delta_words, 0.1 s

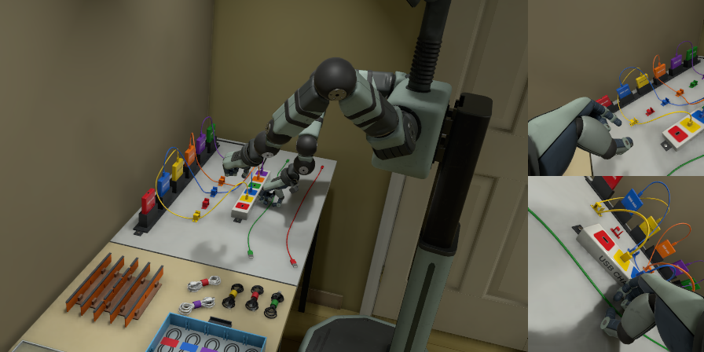R 111 943 1591, 1 100 -1, -94 1 35, 6, tips 15 26 91, 15 53 92, 5 37 62, -8 34 56. L -7 725 1388, 12 89 44, 97 -1 -24, 13, tips 12 -21 104, 13 -57 105, 6 -37 62, -8 -34 55. Base. Camera 945, 4 46 89, 100 -10 0

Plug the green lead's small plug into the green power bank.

R down 7 tipaway 0 open 1t500500500i500500500m500500500r500500500 L right 0 open 1t500501500i500500500m499500500r500500500 B500500500
